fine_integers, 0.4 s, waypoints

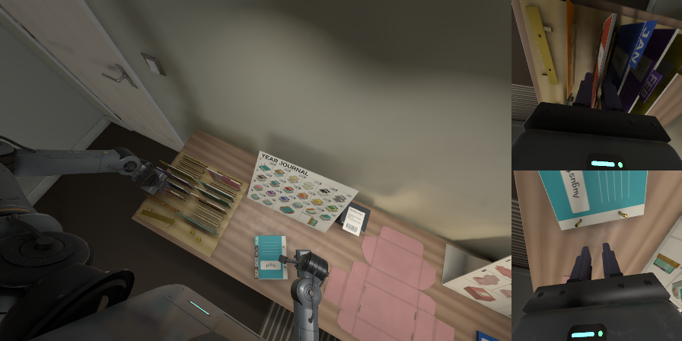R 244 -156 100, -2 3 -100, 88 47 0, 24. L 229 523 121, 0 0 -100, 100 3 0, 20. Base. Head 29 68. Camera 210 27 982, 33 18 -93, 48 -88 0
24365,-15611,9960,-15947,-26701,-330,2354,22869,52256,12134,-21845,-22559,49,1981,0,0,0,4991,11901

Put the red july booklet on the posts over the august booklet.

24383,-15594,9954,-15947,-26699,-340,2354,22947,52238,9209,-21821,-22596,-13,1981,-2,-19,1,4986,11901
